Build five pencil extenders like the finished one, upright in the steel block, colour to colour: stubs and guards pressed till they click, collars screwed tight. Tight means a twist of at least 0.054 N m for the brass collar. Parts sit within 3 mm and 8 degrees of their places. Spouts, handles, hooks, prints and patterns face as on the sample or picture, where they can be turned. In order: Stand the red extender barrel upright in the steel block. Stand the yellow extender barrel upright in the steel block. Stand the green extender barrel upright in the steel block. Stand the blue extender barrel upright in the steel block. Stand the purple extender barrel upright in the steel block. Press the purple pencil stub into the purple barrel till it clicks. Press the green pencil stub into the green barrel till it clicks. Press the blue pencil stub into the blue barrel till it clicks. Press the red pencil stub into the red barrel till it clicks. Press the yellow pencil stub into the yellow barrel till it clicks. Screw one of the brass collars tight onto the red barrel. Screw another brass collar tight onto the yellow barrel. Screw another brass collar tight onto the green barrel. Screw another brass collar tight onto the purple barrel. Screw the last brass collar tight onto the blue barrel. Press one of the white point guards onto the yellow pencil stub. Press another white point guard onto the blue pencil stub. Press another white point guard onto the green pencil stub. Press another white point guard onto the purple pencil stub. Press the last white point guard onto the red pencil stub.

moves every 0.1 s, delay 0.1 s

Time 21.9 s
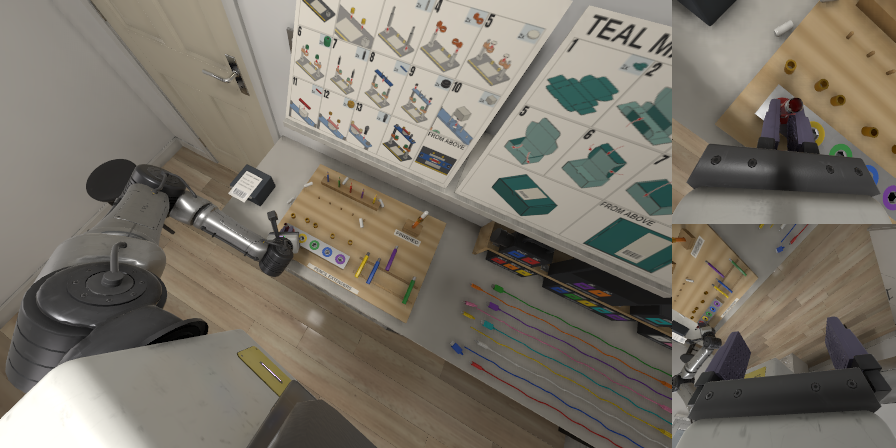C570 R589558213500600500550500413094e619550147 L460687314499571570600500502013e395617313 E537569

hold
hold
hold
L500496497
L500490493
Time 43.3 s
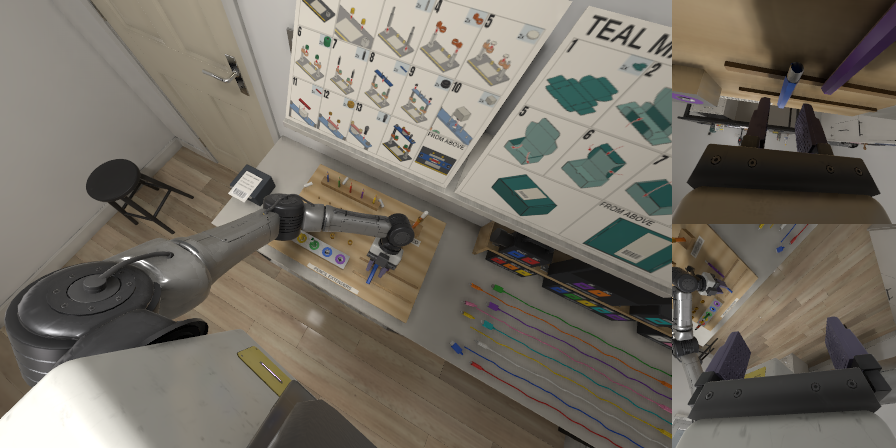C570 R589558213500600500550500413094e619550147 L534690280472582450587500451034e467633304 E537569

L500513499
L500512500
L500508501
hold
L500500500
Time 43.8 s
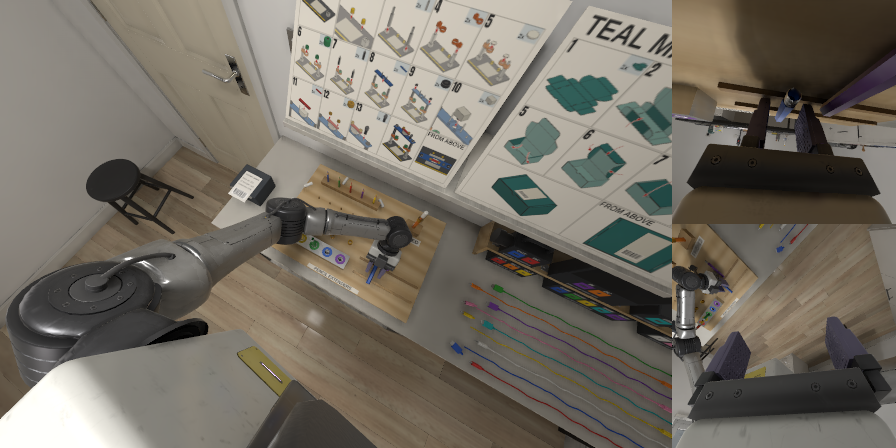C570 R589558213500600500550500413094e619550147 L534696280473582450588500452034e468634302 E537569

L500499500500500500466
L500500500
hold
L500500500
hold
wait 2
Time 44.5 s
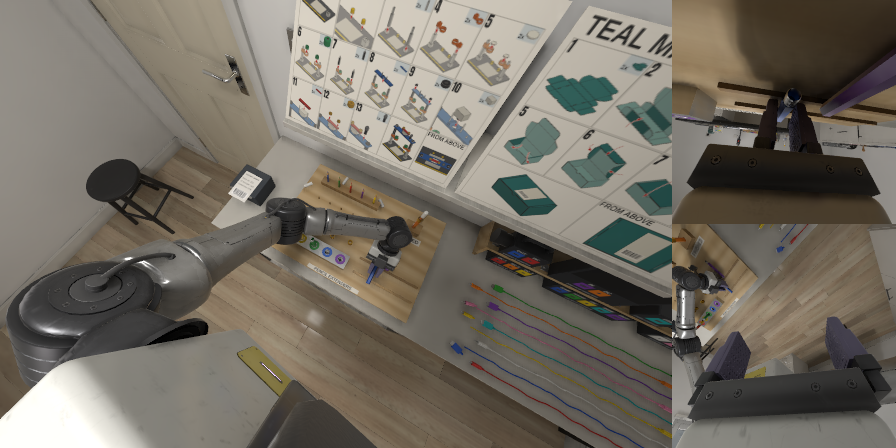C570 R589558213500600500550500413094e619550147 L534696279473582450588500452014e468634302 E537569

hold
hold
hold
L500494500
L500488500501500499500e496495508
L499484502504501493500
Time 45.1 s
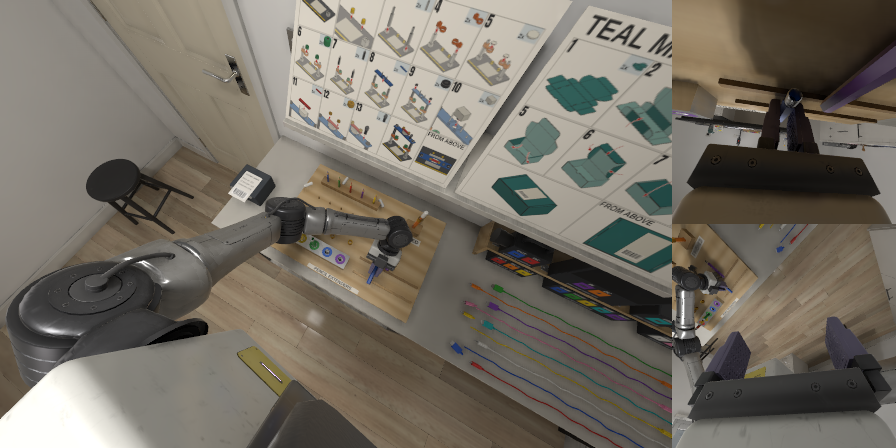C570 R589558213500600500550500413094e619550147 L534694279473582450588500452013e468634303 E537569

L495482504507503486500
L486480506512505479500
L478479509517506474500
L471480512520507471500
L468483512522508472500
